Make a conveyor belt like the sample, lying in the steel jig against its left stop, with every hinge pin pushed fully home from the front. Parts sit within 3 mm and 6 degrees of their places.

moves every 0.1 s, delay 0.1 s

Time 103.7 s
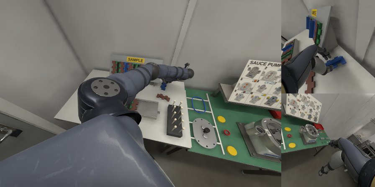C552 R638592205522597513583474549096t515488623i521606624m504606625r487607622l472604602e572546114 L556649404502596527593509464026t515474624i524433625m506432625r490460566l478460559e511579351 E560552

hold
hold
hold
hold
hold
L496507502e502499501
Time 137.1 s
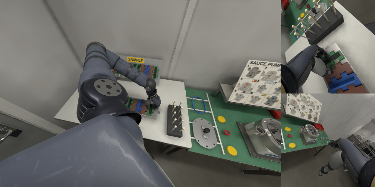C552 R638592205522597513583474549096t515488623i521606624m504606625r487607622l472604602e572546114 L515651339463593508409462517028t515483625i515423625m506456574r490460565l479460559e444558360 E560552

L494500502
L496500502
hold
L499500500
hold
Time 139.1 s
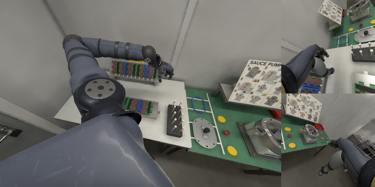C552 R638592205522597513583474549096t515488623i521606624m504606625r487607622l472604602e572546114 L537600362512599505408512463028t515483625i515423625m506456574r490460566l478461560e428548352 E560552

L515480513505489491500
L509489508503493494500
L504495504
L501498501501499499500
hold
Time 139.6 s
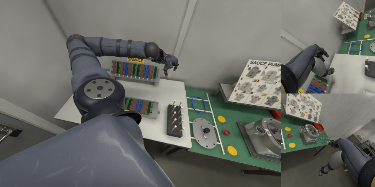C552 R638592205522597513584474549096t515488623i521606624m504606625r487607622l472604602e571546114 L543592368522597512417526451028t515483625i515423625m506456574r490460566l478461560e431548354 E560552

hold
hold
hold
L500501500
hold
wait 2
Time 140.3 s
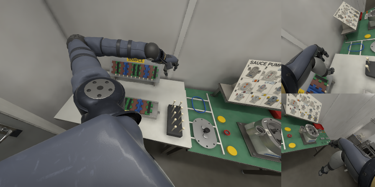C552 R638592205522597513584474549096t515488623i521606624m504606625r487607622l472604602e572546114 L543592367522597513417526451028t515483625i515423625m506456574r490460566l478461560e431548354 E560552

B499500502
B497500507
L499500499 B494500516
B491500526
R498499501 L497500500 B488500534
B485499542
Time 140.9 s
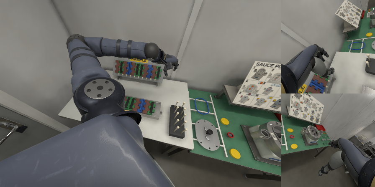C552 R638592205522597513584474549096t515488623i521606624m504606625r487607622l472604602e571546114 L543592367522597513417526451028t515483625i515423625m506456574r490460566l478461560e430548354 E560552

B482499550
B479499556
L498499500 B477499561
R499499500 B475498567
B474498573
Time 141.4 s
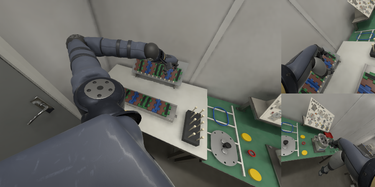C552 R638592205522597513584474549096t515488623i521606624m504606625r487607622l472604602e571546114 L543592367522597513417526451028t515483625i515423625m506456574r490460566l478461560e430548353 E560552

B472498576
R500500500 B471498578
B470498581
R500500499 B470498583
B469497583
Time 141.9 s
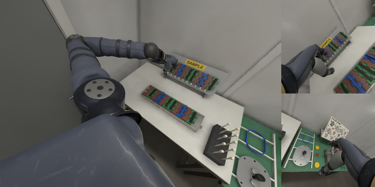C552 R638592206522597513584474549096t515488623i521606624m504606625r487607622l472604602e572546114 L543592367522597513417526451028t515483625i515423625m506456574r490460566l478461560e430548353 E560552

B469497583
L499500500 B470498580
B471498577
L501500499 B472498576
B474498573
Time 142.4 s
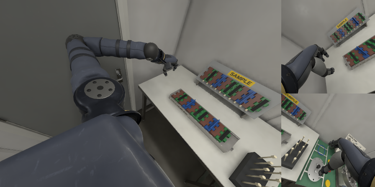C552 R638592206522597513584474549096t515488623i521606624m504606625r487607622l472604602e574546116 L543592368523597513417526451028t515483625i515423625m506456574r490460566l478461560e426548351 E560552

B476498566
B477498560
L501500499 B479498554
R500500498 B482499547
B486499540
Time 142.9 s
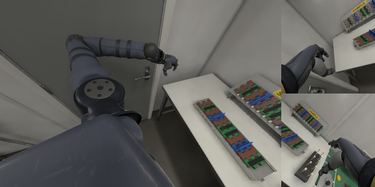C552 R638592206522597513584474549096t515488623i521606624m504606625r487607622l472604602e572546114 L543592368523597513417526451028t515483625i515423625m506456574r490460566l478461560e431548353 E560552

L502500500 B488499533
B491499525
R501501500 L502500500 B494499516
R500500498 L502500499 B498499508
hold
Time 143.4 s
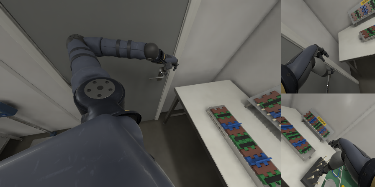C552 R638592205522597513583474549096t515488623i521606624m504606625r487607622l472604602e572546114 L543592367523597513417526451028t515483625i515423625m506456574r490460566l478461560e431548353 E560552

R501501500
hold
R500500500
hold
hold
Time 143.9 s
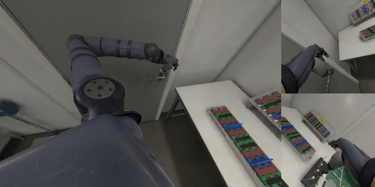C552 R638592205522597513584474549096t515488623i521606624m504606625r487607622l472604602e571546114 L543592367522597513417526451028t515483625i515423625m506456574r490460566l478461560e431548354 E560552

hold
hold
R500501500 L500501500 B500500500
R500505500e500506500 L500506500e500506500
R500510500e500511500 L500510500e500511500
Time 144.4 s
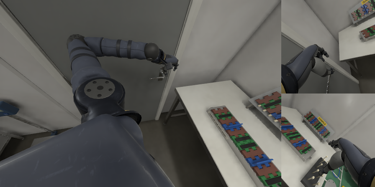C552 R638592205522597513584474548096t515488623i521606624m504606625r487607622l472604602e571546114 L543592367522597513417526451028t515483625i515423625m506456574r490460566l478461560e431548354 E560552

R500511500e500512500 L500510500e500512500
L500505500
hold
hold
hold
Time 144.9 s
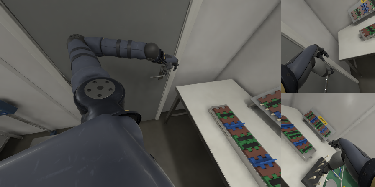C552 R638592205522597513583474549096t515488623i521606624m504606625r487607622l472604602e571546114 L543592367522597513417526451028t515483625i515423625m506456574r490460566l478461560e431548354 E560552

hold
E498500
E484500
E459500
E426500
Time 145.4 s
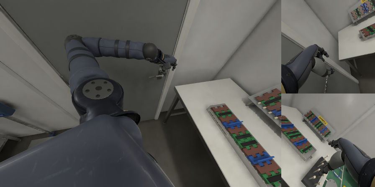C552 R639592210522597514582474551096t515488623i521606624m504606625r487607622l472604602e575546117 L539592369522597514418526448028t515483625i515423625m506456574r490460566l478461560e427548351 E558552

E395500
E369500
E354500
E349500
E356500
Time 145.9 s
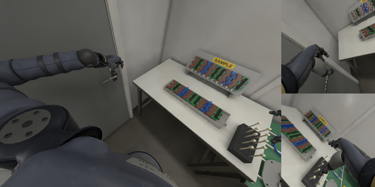C552 R626592295510597524537474589096t515488623i521606624m504606625r487607622l472604602e628546182 L452592367510597524463526411028t515483625i515423625m506456574r490460566l478461560e371548288 E523552

E374500
E402500
E438500
hold
hold
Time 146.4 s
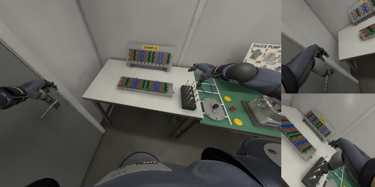C552 R572592354495597526483474595096t515488623i521606624m504606625r487607622l472604602e634546260 L387592321495597526517526405028t515483625i515423625m506456574r490460566l478461560e361548211 E490552

hold
hold
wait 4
Ri501500500r500487501l500497502
Ri502500500m501500500r500460494l502476507
Rm502500500r502439468l506444494
